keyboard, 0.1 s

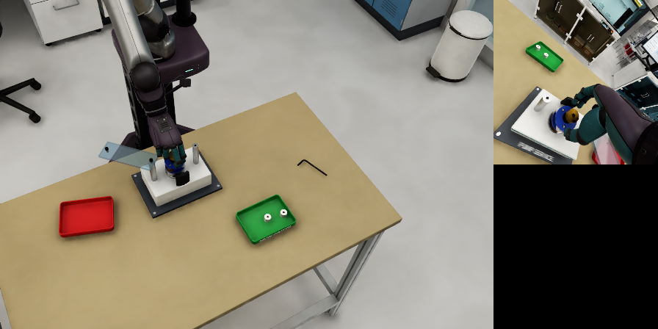R -150 1108 854, 0 100 0, 49 0 -87, 50, tips 15 14 125, 24 79 125, 7 80 126, -10 41 66, -22 40 59. Base. Camera 1255, 4 80 60, 100 -5 0

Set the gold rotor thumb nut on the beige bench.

> x7 thumb 0 5 0 index 0 -4 1 middle 0 -5 0
